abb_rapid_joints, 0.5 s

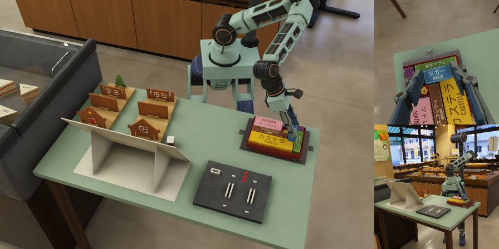R joints -70 55 -83 116 -91 -81 -116, 493 217 123, 18 47 -86, 94 -33 1, 54. Torso joints 288. Base. Camera 1454 -210 1180, -68 1 -73, 3 100 -1
MoveAbsJ [-70.4,54.7,-83.1,115.9,-91.4,-81.3,-116.1], vmax, fine, tool0;
g_MoveTo 54.2;
Set_torso [288.3];
Set_base [0.0,0.0,0.0];

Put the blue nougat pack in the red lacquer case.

MoveAbsJ [-76.9,54.5,-84.6,122.7,-89.5,-78.8,-116.2], vmax, fine, tool0;
g_MoveTo 44.8;
